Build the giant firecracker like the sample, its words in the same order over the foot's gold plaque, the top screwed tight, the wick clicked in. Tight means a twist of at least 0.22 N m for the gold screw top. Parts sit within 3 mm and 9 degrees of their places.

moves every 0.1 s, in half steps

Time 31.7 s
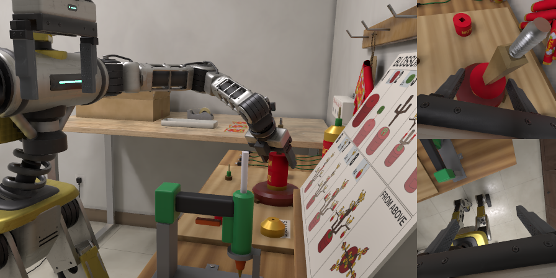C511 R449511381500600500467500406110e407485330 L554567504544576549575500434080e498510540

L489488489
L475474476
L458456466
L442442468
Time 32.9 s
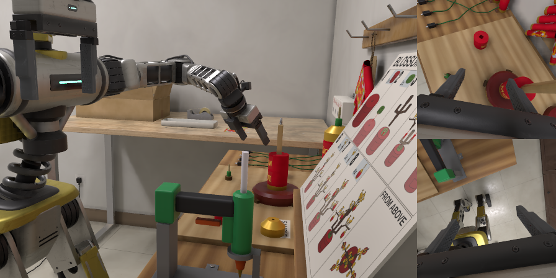C511 R449511381500600500467500406110e407485330 L538554520549577541565500424080e479505562

L556538577502526500500
L558538574502528498500
L560540572500528498500
L558540574500528498500
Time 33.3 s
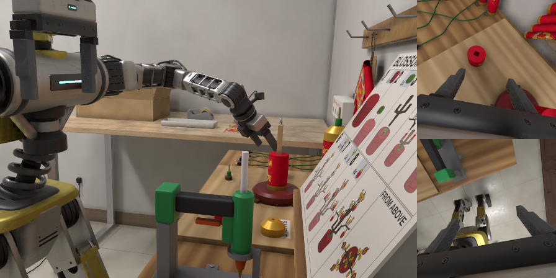C511 R449511381500600500467500406110e407485330 L552564539557577529546500411080e468509569

L558538574500528498500
L556536569500528498500
L544528554500522498500
L530518535500514498500
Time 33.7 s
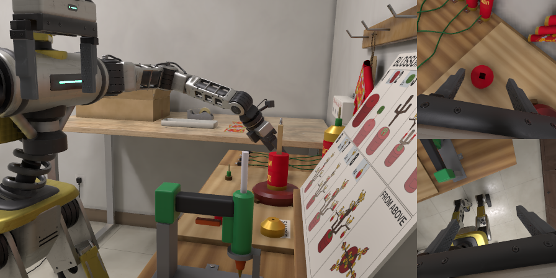C511 R449511381500600500467500406110e407485330 L563571553563576519529500404080e465511571

L516508516
L504504504500502500500
hold
L500500500
hold
L502502500
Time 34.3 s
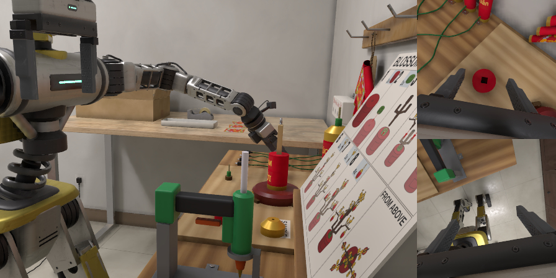C511 R449511381500600500467500406110e407485330 L564572554563576517527500404080e465511571

L506516499
L512534501500500500497
L512552503
L506562501
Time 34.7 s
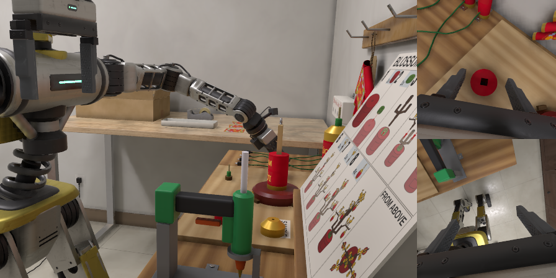C511 R449511381500600500467500406110e407485330 L566579555563576517527500404077e469511569

L502552500
L500536500
L500518500
L500508500
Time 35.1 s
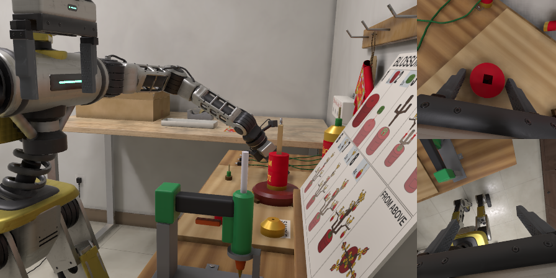C511 R449511381500600500467500406110e407485330 L566588555563576517527500404077e472513567

hold
hold
L500500500500500500475
hold
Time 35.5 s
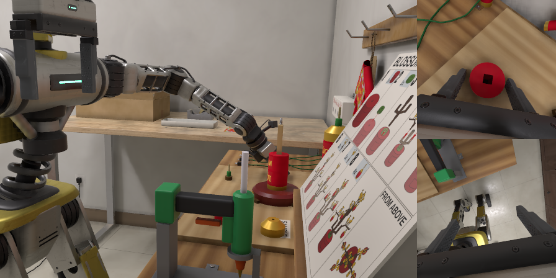C511 R449511381500600500467500406110e407485330 L566588555563576517527500404062e472513567

hold
hold
L500496500
L500480498
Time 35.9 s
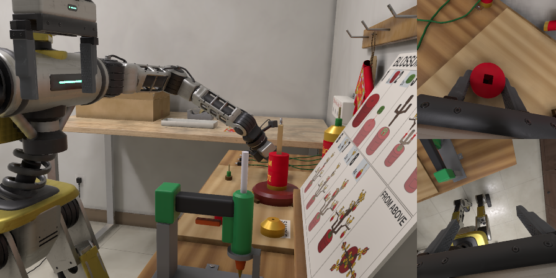C511 R449511381500600500467500406110e407485330 L566588555563576517527500404055e472513567

L498460496500504500500
L492442485500518500500
L487436473500528500500
L486440467500534500500
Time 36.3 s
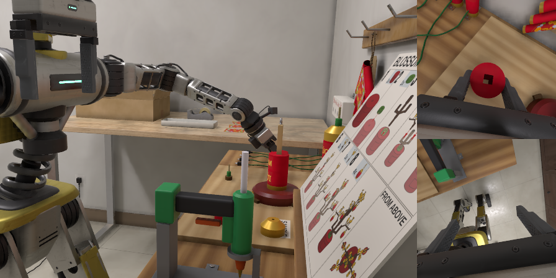C511 R449511381500600500467500406110e407485330 L564575550565576508512500401055e466511571

L486450465500538500500
L484454463500538500500
L484452463500538500500
L484452465500538500500
